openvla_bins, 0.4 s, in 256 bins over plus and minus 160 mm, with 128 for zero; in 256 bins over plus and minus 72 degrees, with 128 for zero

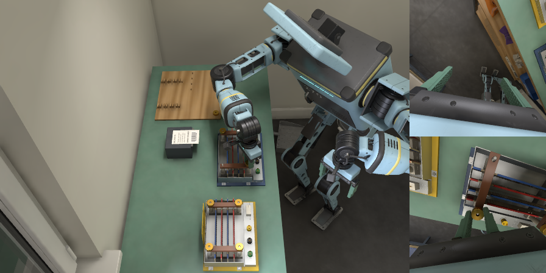R 174 102 1681, 8 65 76, -44 -66 61, 26. L 453 160 1461, 7 64 76, -64 -55 53, 110. Base. Camera 1445, -7 -65 -76

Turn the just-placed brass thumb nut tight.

128 128 128 134 181 191 0 128 128 128 128 128 128 255 128 128 128
